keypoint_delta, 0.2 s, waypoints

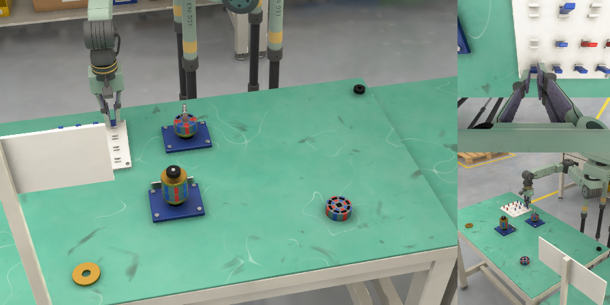R -311 1046 1321, 0 100 0, -98 0 -20, 12. Base. Camera 1088, 0 67 75, 100 0 0

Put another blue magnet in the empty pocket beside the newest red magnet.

R500490500495500499505500501 B500500500
